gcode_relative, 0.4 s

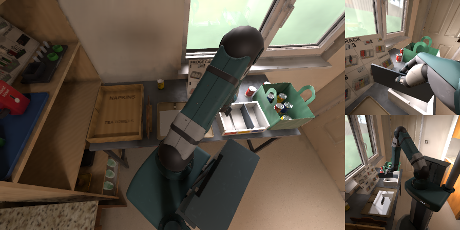R 71 -523 1034, 42 -40 -82, -61 -79 7, 0, tips 17 41 124, 22 53 126, 5 53 125. Base. Head -52 58. Camera -22 118 1742, 33 -42 -85, -79 -61 0

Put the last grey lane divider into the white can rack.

G91 G1 X1.3 Y-0.4 Z0.0
M100 (base) -14.5 0.2 -1.6
